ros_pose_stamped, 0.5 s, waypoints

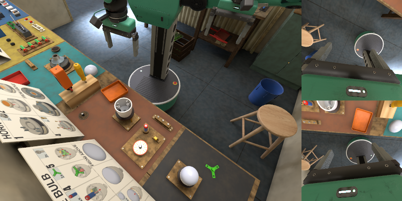R 572 68 289, 0 0 -100, 0 -100 0, 110. L 398 414 352, 0 0 -100, 0 -100 0, 110. Base. Camera 983 374 657, -52 -21 -83, -43 90 3
right_pose: {position: {x: 0.5723, y: 0.0678, z: 0.2893}, orientation: {x: -1.000, y: 0.001, z: 0.001, w: 0.002}}
right_gripper: {position: 0.1100}
left_pose: {position: {x: 0.3976, y: 0.4139, z: 0.3519}, orientation: {x: -1.000, y: 0.000, z: 0.000, w: 0.002}}
left_gripper: {position: 0.1100}
base: {forward: 0.0000, left: 0.0000, turn_left: 0.000}

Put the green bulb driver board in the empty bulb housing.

right_pose: {position: {x: 0.5752, y: 0.0757, z: 0.2873}, orientation: {x: -1.000, y: 0.001, z: 0.001, w: 0.002}}
left_pose: {position: {x: 0.4005, y: 0.4219, z: 0.3479}, orientation: {x: -1.000, y: 0.000, z: 0.000, w: 0.002}}
base: {forward: 0.0233, left: 0.0897, turn_left: 0.000}
